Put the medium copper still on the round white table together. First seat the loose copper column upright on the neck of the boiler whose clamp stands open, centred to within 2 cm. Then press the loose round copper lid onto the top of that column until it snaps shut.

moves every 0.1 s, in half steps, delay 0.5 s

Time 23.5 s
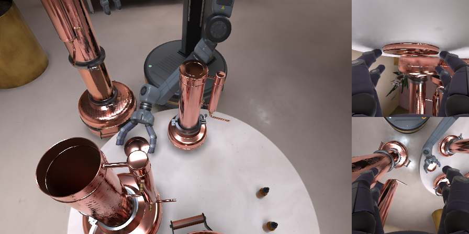C555 R435588434500600500574500433151t522413676i522587676m478587676r478413676e385543528 L456723363478545414597501475139t521580675i522422675m478423676r478576676e546625451

Lt501503501i500503501m500511500r500495500
Lm500505500r500495500
L506510501t501501501i500504501m500501500r500499500
Lt501491501i500509502m500504500r500494500
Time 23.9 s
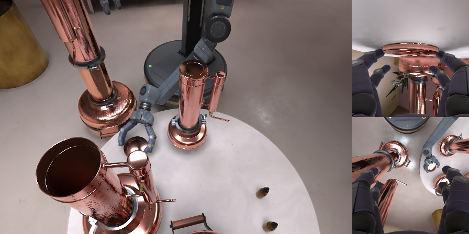C555 R435588434500600500574500433151t522413676i522587676m478587676r478413676e385543528 L455723363477545414597501475122t521570675i522429675m478438676r478559676e545625451

Lt501487500i500515502m500510499r500489499
Lt501485501i500520502m500514499r500486499
Lm500510499
Lt501483500i500526501m500511499r500489499
Lt501482500i500527501
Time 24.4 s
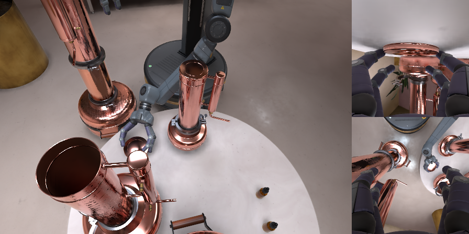C555 R435588434500600500574500433151t522413676i522587676m478587676r478413676e385543528 L455723363477545414597501475122t521571676i522430675m478449676r478551676e545625451

hold
hold
L503506500
L503502500
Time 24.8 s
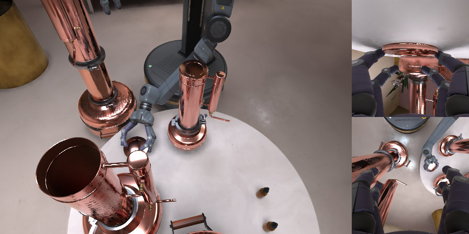C555 R435588434500600500574500433151t522413676i522587676m478587676r478413676e385543528 L456723363477545414597501475119t521568676i522430675m478461675r478538675e546625451

L503496500
L503490500
L500480500
L500472500
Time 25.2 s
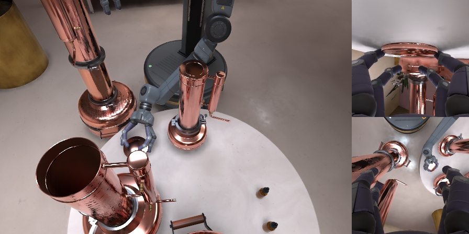C555 R435588434500600500574500433151t522413676i522587676m478587676r478413676e385543528 L456723363477545414597501475118t521566676i522429675m478468674r478531674e546625451

L503468500
L502466499
L499466498
L500472500
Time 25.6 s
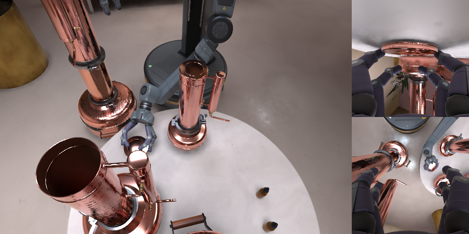C555 R435588434500600500574500433151t522413676i522587676m478587676r478413676e385543528 L456722363478546414597500475118t522566676i522429675m478468674r478531674e547625451

L498484501
L500494500
hold
hold
